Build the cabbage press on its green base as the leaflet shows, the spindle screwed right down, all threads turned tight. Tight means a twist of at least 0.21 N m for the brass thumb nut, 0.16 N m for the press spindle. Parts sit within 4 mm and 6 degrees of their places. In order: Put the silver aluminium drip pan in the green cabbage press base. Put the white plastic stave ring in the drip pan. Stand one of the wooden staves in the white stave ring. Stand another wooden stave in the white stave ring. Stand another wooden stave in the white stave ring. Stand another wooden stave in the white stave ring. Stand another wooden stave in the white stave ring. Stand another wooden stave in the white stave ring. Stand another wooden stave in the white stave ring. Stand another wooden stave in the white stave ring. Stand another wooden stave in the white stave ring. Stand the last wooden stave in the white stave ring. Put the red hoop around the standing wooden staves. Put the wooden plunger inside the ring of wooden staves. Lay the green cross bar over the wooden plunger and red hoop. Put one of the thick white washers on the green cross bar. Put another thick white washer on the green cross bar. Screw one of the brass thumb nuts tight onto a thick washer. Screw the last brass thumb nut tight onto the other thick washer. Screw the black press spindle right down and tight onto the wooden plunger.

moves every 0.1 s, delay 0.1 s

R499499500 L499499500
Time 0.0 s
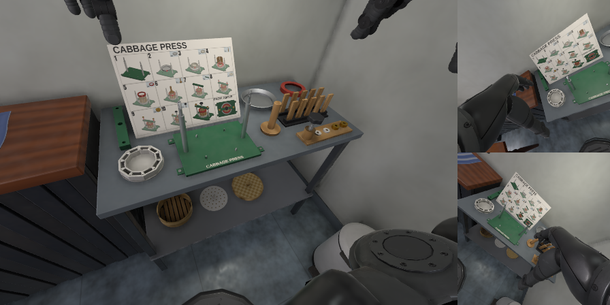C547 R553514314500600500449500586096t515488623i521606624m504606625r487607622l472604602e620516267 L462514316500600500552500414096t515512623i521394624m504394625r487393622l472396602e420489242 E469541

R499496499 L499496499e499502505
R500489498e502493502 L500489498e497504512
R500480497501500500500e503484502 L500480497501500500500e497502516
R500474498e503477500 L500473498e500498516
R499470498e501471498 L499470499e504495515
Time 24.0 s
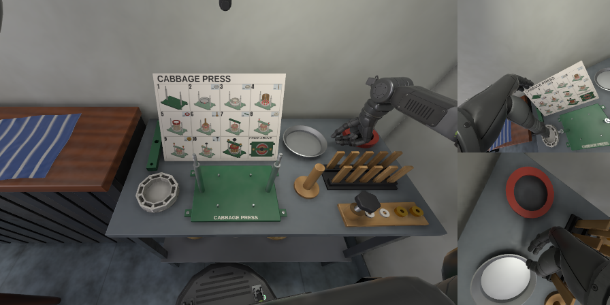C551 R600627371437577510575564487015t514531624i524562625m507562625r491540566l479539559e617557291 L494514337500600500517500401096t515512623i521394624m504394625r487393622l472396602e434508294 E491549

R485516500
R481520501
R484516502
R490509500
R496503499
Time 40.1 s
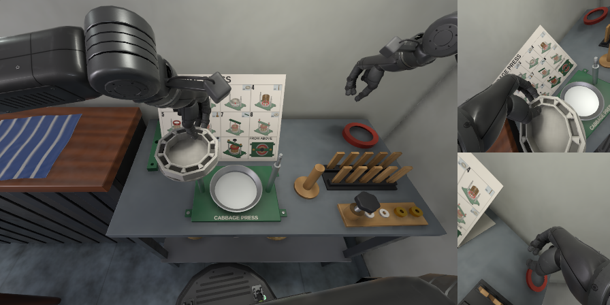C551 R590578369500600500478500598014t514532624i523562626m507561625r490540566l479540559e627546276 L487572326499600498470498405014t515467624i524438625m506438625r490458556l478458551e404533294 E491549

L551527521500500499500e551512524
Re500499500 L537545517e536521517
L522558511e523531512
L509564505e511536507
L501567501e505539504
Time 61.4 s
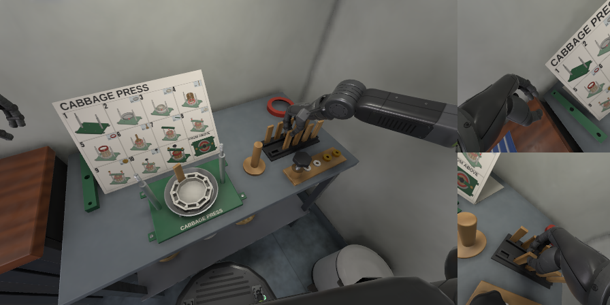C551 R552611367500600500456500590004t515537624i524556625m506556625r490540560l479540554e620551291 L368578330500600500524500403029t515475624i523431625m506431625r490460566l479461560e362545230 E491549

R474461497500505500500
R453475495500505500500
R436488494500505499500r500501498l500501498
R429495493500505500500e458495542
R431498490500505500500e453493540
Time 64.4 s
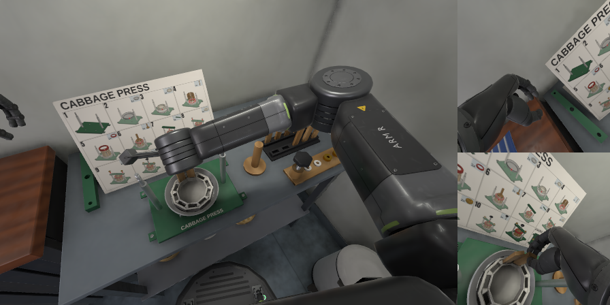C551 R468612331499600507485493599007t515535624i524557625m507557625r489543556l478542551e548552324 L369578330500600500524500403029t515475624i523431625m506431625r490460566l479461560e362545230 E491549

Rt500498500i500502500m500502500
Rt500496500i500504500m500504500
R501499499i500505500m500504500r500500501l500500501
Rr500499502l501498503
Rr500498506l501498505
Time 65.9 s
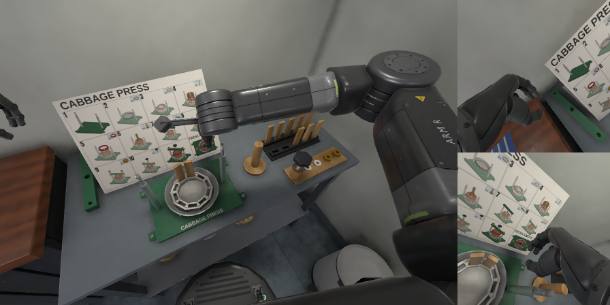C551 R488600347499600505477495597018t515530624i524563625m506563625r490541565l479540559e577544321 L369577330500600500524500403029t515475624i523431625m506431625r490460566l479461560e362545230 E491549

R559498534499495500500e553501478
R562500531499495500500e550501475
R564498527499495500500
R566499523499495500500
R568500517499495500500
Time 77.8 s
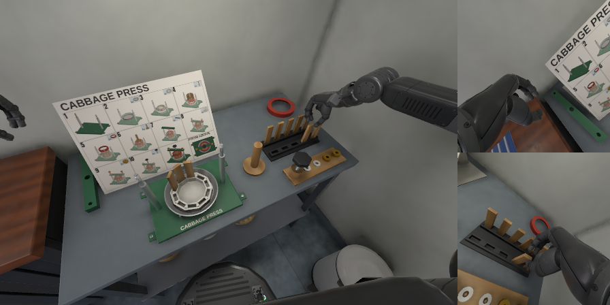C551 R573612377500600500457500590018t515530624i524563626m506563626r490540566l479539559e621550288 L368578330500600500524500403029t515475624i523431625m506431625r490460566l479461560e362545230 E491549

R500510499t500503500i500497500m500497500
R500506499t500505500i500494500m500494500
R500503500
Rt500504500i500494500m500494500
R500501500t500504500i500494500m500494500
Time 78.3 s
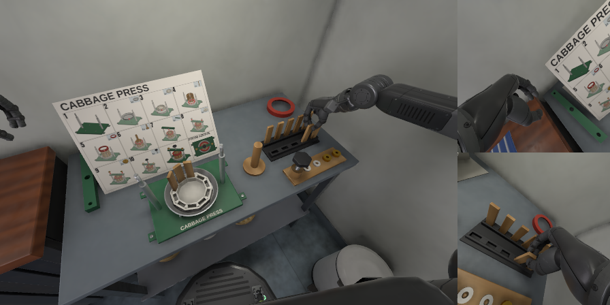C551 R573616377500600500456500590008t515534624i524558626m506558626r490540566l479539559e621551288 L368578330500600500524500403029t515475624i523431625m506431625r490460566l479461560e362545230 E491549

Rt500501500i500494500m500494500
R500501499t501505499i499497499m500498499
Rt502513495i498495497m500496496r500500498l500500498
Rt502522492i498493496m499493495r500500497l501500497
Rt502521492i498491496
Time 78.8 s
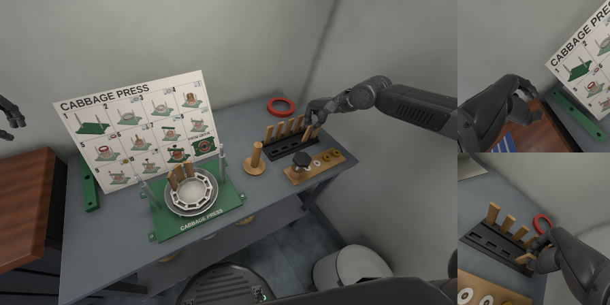C551 R573616377500600500456500590004t515535624i523555626m507555625r490540565l478539558e621551289 L368578330500600500524500403029t515475624i523431625m506431625r490460566l479461560e362545230 E491549

Ri498489496m499491496r500500497l501501497
Rr500500497
R501492499l500500498
R501481499i498490496r500500497l500500498
R500467500500502500500
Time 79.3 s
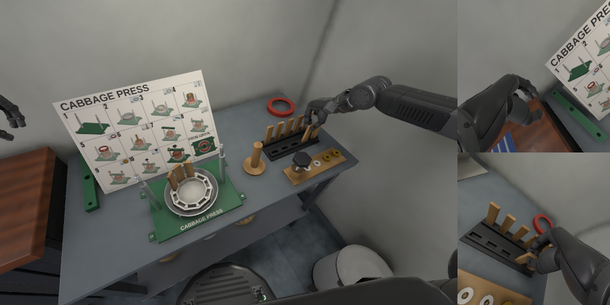C551 R573615376500600500456500590004t515536624i524555626m506555625r491540561l479540555e621550288 L368578330500600500524500403029t515475624i523431625m506431625r490460566l479461560e362545230 E491549

R500456500500504500500r500501497l500501498
R493450498500509500500e501484499
R480449495500514500500e497482503
R463457492500516500500r499501499l500501499e490482512
R448471490500515500500e484484520
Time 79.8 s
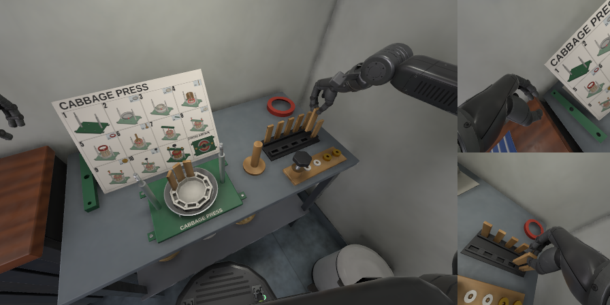C551 R568593375500600500469500595004t515536624i524555626m506555625r491541558l479541552e620542288 L368578330500600500524500403029t515475624i523431625m506431625r490460566l479461560e361545230 E491549

R439486489500513500500e477487528
R435494488500511500500r500501499l500500499e471487532
R435497486500511500500
R436499483500511500500
R437499479500512500500
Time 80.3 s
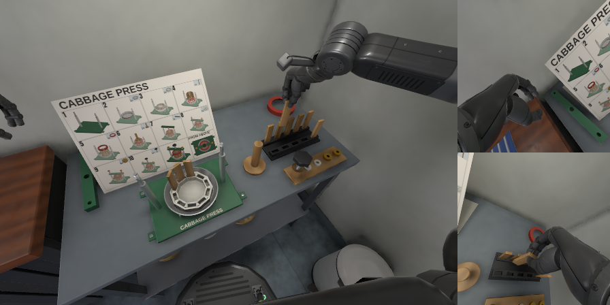C551 R538587369500600500490500600003t515536624i524555626m506555625r490542556l478541551e606536303 L368577330500600500524500403029t515475624i523431625m506431625r490460566l479461560e362545230 E491549

R438499476500512500500e453488532
R439499471500513500500e448487530
R442499468500513500500e446487526
R445500465500512501500e443490522
R447500462500511501500
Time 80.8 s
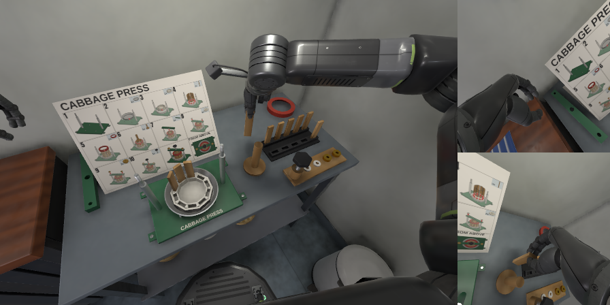C551 R508587356500600501511499599003t515536624i524555626m506555625r490542556l478541551e581531317 L368578330500600500524500403029t515475624i523431625m506431625r490460566l479461560e362545230 E491549

R448500459500511500500
R450502458499511500500
R451506459499511500500e434498506
R454513461500513500500e435501502
R466522470500514500500e443499497
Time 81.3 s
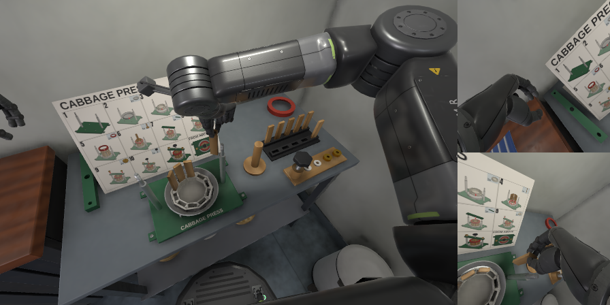C551 R483589336500600500530500595003t515536624i524555626m506555625r490542556l478541551e550529322 L369577330500600500524500403029t515475624i523431625m506431625r490460566l479461560e362545230 E491549

R482531483500513500500e461507498
R496533495500509500500e479513501
R501528499500505501500e491516502
R501518499e494510501
R501508499
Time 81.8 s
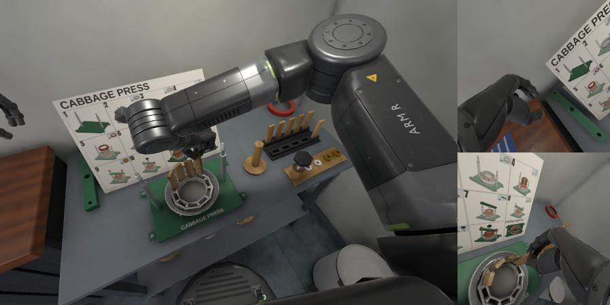C551 R476604330500600500545500589003t515536624i524555626m506555625r490542556l478541551e539535322 L369578330500600500524500403029t515475624i523431625m506431625r490460566l479461560e362545230 E491549

R501501499500500500500
hold
hold
hold
hold
hold
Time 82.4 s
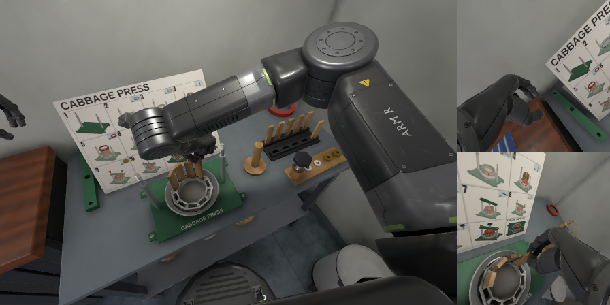C551 R476605330500600500545500589003t515536624i524555626m506555625r490542556l478541551e539535322 L369578330500600500524500403029t515475624i523431625m506431625r490460566l479461560e362545230 E491549

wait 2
R502504500501501499500
R502509500502502499500
R502513499502502499500
R501513499t502515495i498492497m500493497
R501513499t501505499i499497499m500498499
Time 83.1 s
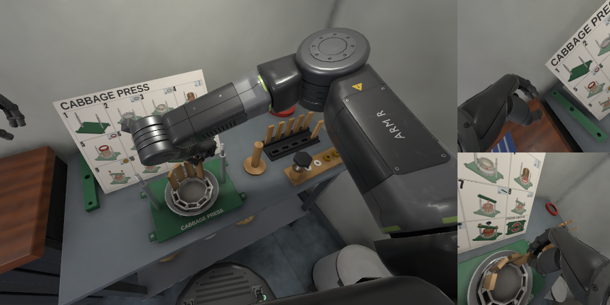C551 R476609330502600502547497588004t515536624i524555626m506555625r490542556l478541551e537538322 L369578330500600500524500403029t515475624i523431625m506431625r490460566l479461560e362545230 E491549

R501511499t500499500i500501500m500501500
R501507499t500499500
Rt500499500i500502500m500502500
Rt500498500i500502500m500502500
Rt500495500i500507500m500507500r500499501l500499501
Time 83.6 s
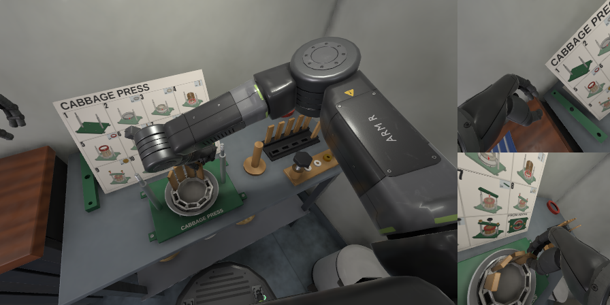C551 R476613330502600502547497588009t515534624i524557626m507558626r490542556l478541551e537540322 L369578330500600500524500403029t515475624i523431625m506431625r490460566l479461560e362545230 E491549

Rr500497503l501498503
Rt500498500m500504500r500499506l501498505
Rr500499505
R502494500
R502486499r500500502l500500502
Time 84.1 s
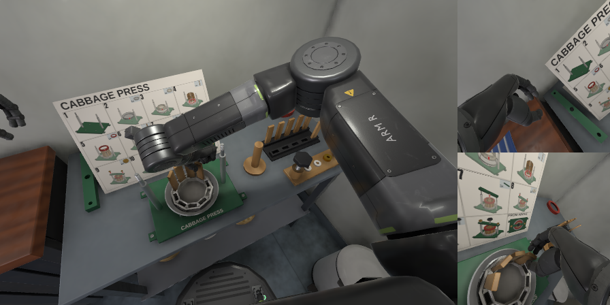C551 R476612330502600502547497588018t514530624i524563626m507563626r490540562l479539556e537540322 L369578330500600500524500403029t515475624i523431625m506431625r490460566l479461560e362545230 E491549

R501475499500498500500r500500502
R501464499500496500500r500500502l500500502e506477497 Le501500499
R508458505500491500500r500500502l500500502e518471497
R522457515500486500500r500500502
R537465527499484500500
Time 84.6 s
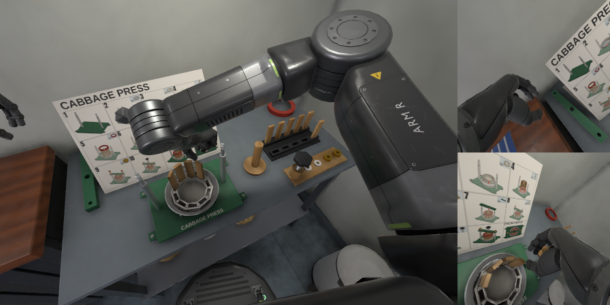C551 R480596333502600502537497593018t515530624i524563626m507563626r490540565l478539559e546528321 L369578330500600500524500403029t515475624i523431625m506431625r490460566l479461560e363544230 E491549

R548477536499486501500l501500501
R555489541500489501500e567497493
R557496542500490500500e564501489
R557497541500490500500e562505485
R558499538500489500500e560508481
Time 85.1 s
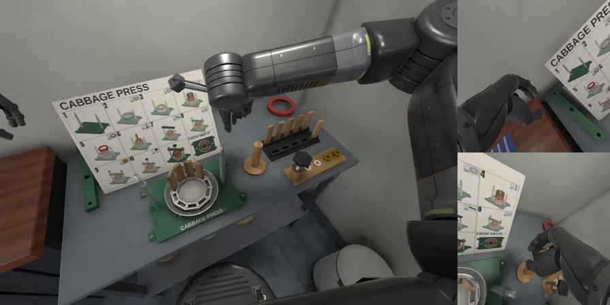C551 R504590353501600501517499599018t515530624i524563626m507563626r490540566l479539560e578527317 L369578330500600500524500403029t515475624i523431625m506431625r490460566l479461560e362545230 E491549

R561499536500488500500
R563499533500488500500
R565499530500488500500
R565499526500488500500e547512468
R566499522500488500500e542512467
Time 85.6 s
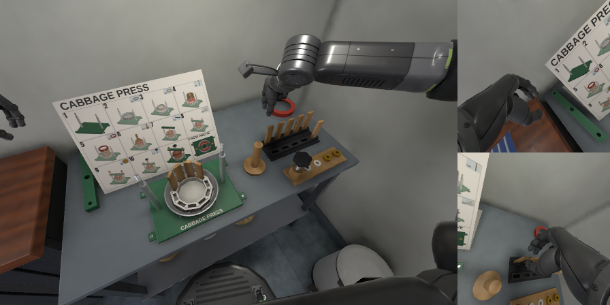C551 R535590369500600501496499600018t515530624i524563626m507563626r490540566l479539560e604533304 L368578330500600500524500403029t515475624i523431625m506431625r490460566l479461560e362545230 E491549

R568499519500488500500e537512467
R569501516500488500500e533512467
R569504515500488500500
R566511513500488500500
R561521512500487500500
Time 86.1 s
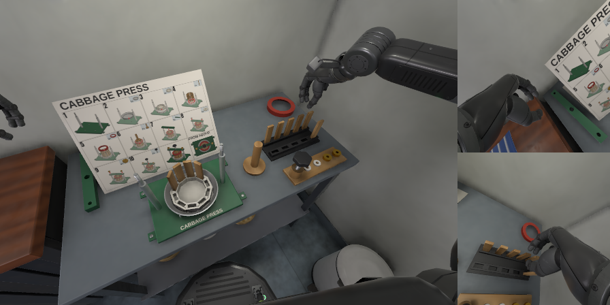C551 R568592378500600500476500597018t515530624i524563626m507563626r490540566l479539560e619540290 L368578330500600500524500403029t515475624i523431625m506431625r490460566l479461560e362545230 E491549

R551530510501486500500
R536535507501487500500
R520534504500489500500
R509529502500492500500
R503519500500495500500
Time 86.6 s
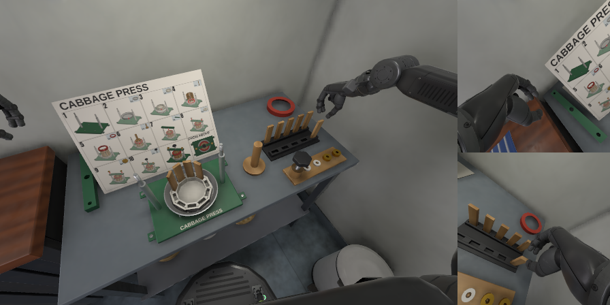C551 R583608381499600500458500591018t514530624i524563626m507563626r490540566l479539560e621547288 L368578330500600500524500403029t515475624i523431625m506431625r490460566l479461560e361545230 E491549

R501509499
hold
hold
hold
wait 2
R499499499e499495502
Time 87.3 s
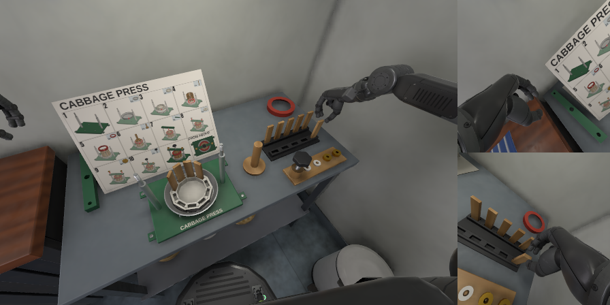C551 R584610381499600500456500590018t514530624i524563626m507563626r490540566l479539560e621548288 L368578330500600500524500403029t515475624i523431625m506431625r490460566l479461560e362545230 E491549

Re499497502
hold
hold
hold
R500505499501500499500
R500510499
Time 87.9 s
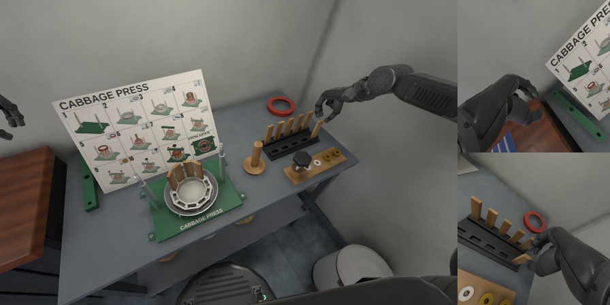C551 R584610381499600500456500590018t514530624i524563626m507563626r490540566l479539560e621547288 L368578330500600500524500403029t515475624i523431625m506431625r490460566l479461560e362545230 E491549

R499512499
R500510500t501503500i500496500m500496500
R500506500t501505500i500494500m500494500
R500503500t500505500i500493500m500494500
Rt500505500i500493500m500494500
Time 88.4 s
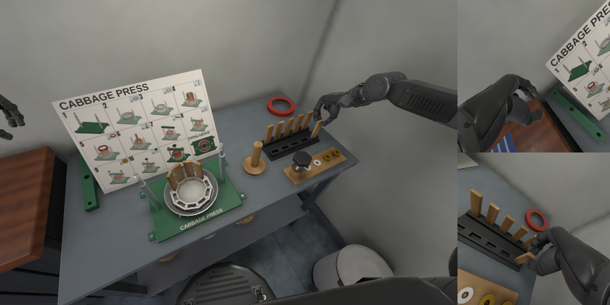C551 R583615381500600501456500590010t515533624i524559626m507559626r490540566l479539560e621548289 L368578330500600500524500403029t515475624i523431625m506431625r490460566l479461560e362545230 E491549

R500500499t500505500i500493500m500494500
R500501499t500501499i500497499m500498499
Rt501509497i499495498m499497498r500500499l500500499
Rt502517494i498493496m499494496r500500497l500500497
Rt503522492i497491496m499491496
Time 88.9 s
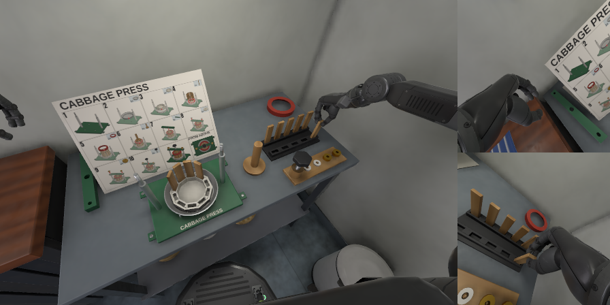C551 R583615382500600501456500590005t515535624i524554626m506555625r490540565l479539559e621549289 L368578330500600500524500403029t515475624i523431625m506431625r490460566l479461560e362545230 E491549

Rr500500497l501500497
Ri498489496m499491495r500500497l501501498
Ri498489496l501501498
R501493500r500500497l500500498
R501481500
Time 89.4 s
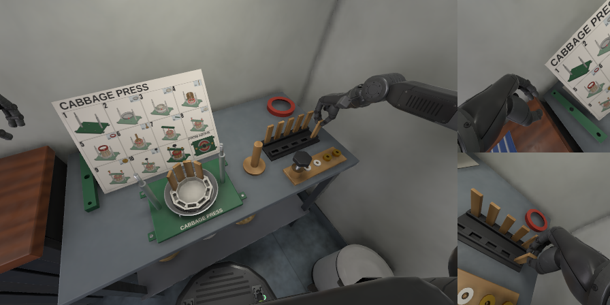C551 R583616381500600500456500590004t515536624i524554626m505555625r490540561l479540555e621549289 L368578330500600500524500403029t515475624i523431625m506431625r490460566l479461560e362545230 E491549

R500465500500498500500m500491496r500501497l500500498
R500452499500494500500
R496445495500488500500e501486498
R491441489500482500500r499501498l500501499e502485497
R481448477500478500500e502487493
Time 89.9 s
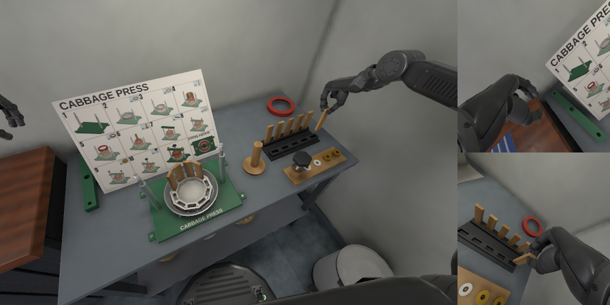C551 R582596381500600501447500585004t515536624i524555626m506555625r491541558l479540553e621544287 L368578330500600500524500403029t515475624i523431625m506431625r490460566l479461560e361545230 E491549

R469462463500479500500
R459477452499481500500r500502499l500501499
R455488447499484500500
R455494446499486500500
R455498446499486500500
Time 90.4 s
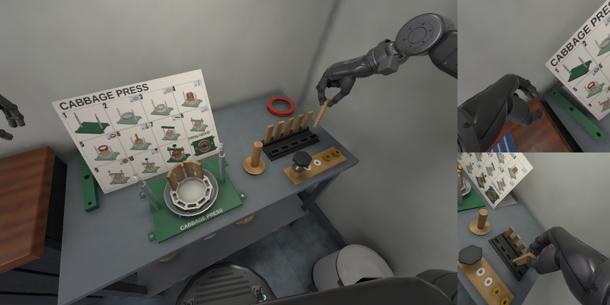C551 R566582361501600501423500563004t515536624i524555626m506555625r490543556l478542551e626542280 L368578330500600500524500403029t515475624i523431625m506431625r490460566l479461560e362545230 E491549

R453499448499485501500
R451500449499483501500e500498499
R448500452499483501500e496495507
R445500456499483501500e491492516
R442501460499483500500e484489526
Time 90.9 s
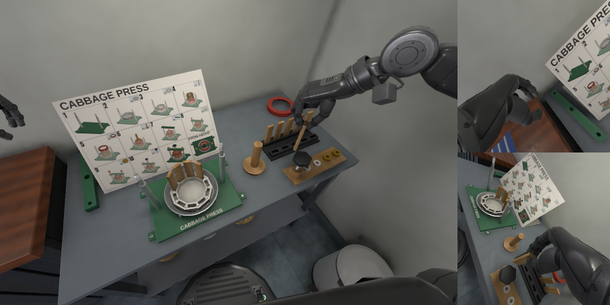C551 R542581336501600501409500540004t515536624i524555626m506555625r490543556l478542551e625541282 L368578330500600500524500403029t515475624i523431625m506431625r490460566l479461560e362545230 E491549

R439500466500483500500e477485534
R437500471500483500500e468483541
R435499477499484501500e460484545
R433499482499484501500e451484547
R432500486499484501500e444487546
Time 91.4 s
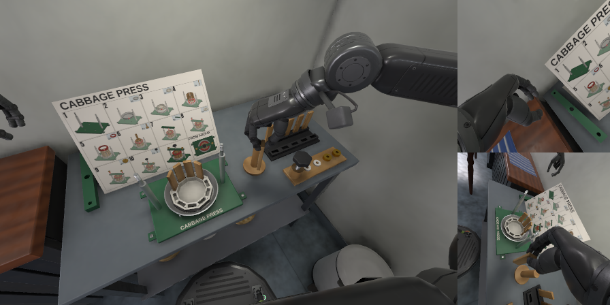C551 R512582321501600500401501513004t515536624i524555626m506555625r490543556l478542551e608533302 L368578330500600500524500403029t515475624i523431625m506431625r490460566l479461560e362545230 E491549

R432500489500484501500e438489542
R432500490500486501500t502520492
R433502491500487501500
R433506491500486501500e431505527
R437514492500483501500e433511521
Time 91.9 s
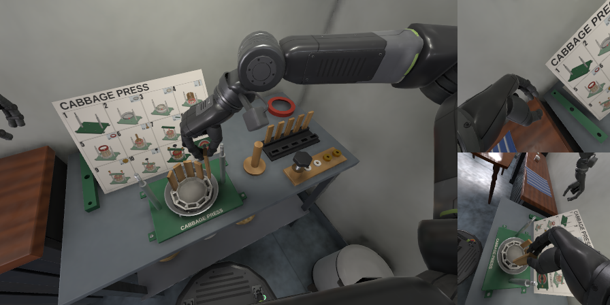C551 R478583315501600500401501488003t515536624i524555626m506555625r490543556l478542551e576531319 L368578330500600500524500403029t515475624i523431625m506431625r490460566l479461560e362544230 E491549

R446525493501479501500
R463537495500480501500
R482540498500484501500
R497538500500490501500
R502531500501494501500
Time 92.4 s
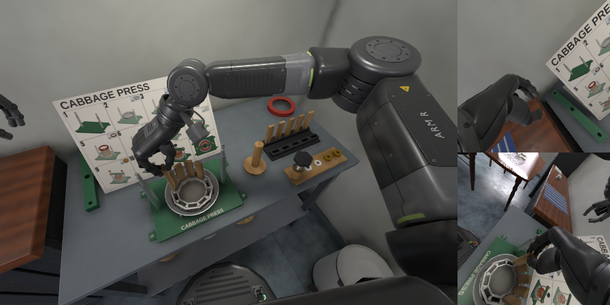C551 R459598313501600500409501458003t515536624i524555626m506555625r490543556l478542551e557544324 L369578330500600500524500403029t515475624i523431625m506431625r490460566l479461560e363544230 E491549

R502520499501497501500
Re497503500
hold
hold
hold
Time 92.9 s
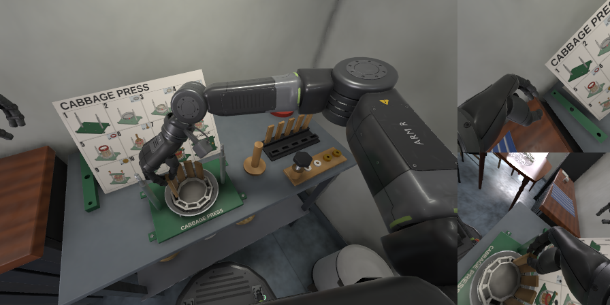C551 R458605313500600500411501455003t515536624i524555626m506555625r490543556l478542551e556548324 L369578330500600500524500403029t515475624i523431625m506431625r490460566l479461560e362545230 E491549

hold
hold
hold
R502499500
hold
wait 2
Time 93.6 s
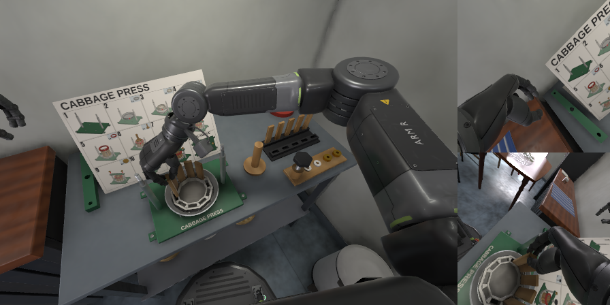C551 R459605313500600500411500455003t515536624i524555626m506555625r490543556l478542551e556548324 L369578330500600500524500403029t515475624i523431625m506431625r490460566l479461560e362545230 E491549

R501503498499500502500
R501508496498501503500
R501512497498501503500
R501512498t501515495i498491496m500493497
R501512499t500505499i499497499m500498499
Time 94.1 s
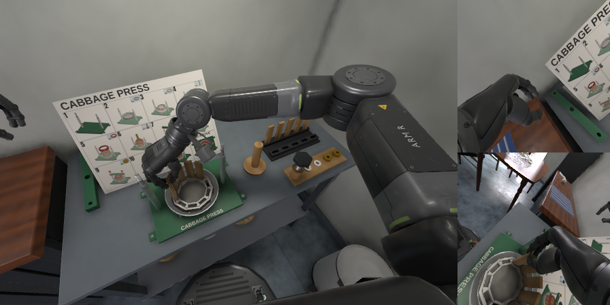C551 R458609312497600498410497456003t514536624i524555626m506555625r490543556l478542551e557552324 L369578330500600500524500403029t515475624i523431625m506431625r490460566l479461560e362545230 E491549

R501510499t500499500i500501500m500501500
R501507500t500499500i500502500m500501500
Rt500499500i500502500m500502500
Rt500498500i500502500m500502500
Rt500495500i500507500m500506500r500499501l500499501
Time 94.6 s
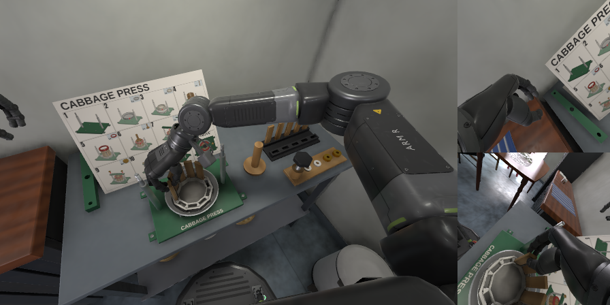C551 R458612312497600498410497456009t514534624i524557626m506558626r490543556l478542551e557554324 L369578330500600500524500403029t515475624i523431625m506431625r490460566l479461560e362545230 E491549

Rt501495500r500499502
Rt501498500m500505500r500498506l501498505
Rm500504500r500499504l501499504
R500494498m501504500r500499507l501498504
R500486498m501505500l501499503
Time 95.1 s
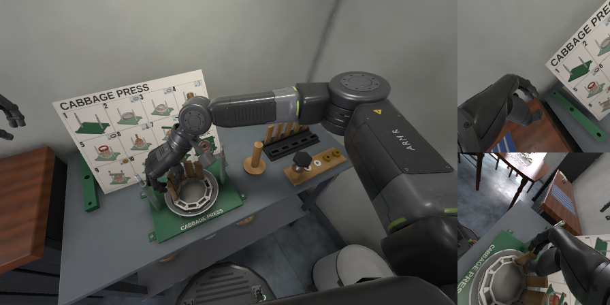C551 R459612312497600498410497456017t515530624i524564626m506561625r490541562l479539556e557554324 L369578330500600500524500403029t515475624i523431625m506431625r490460566l479461560e362545230 E491549

R501478499500503500500r500499503e503482500
R502473500500510500500r500500502l500500502
R510474510501518500500
R522482527500523500500m500499500
R533489542500524500500m500498500l500501501
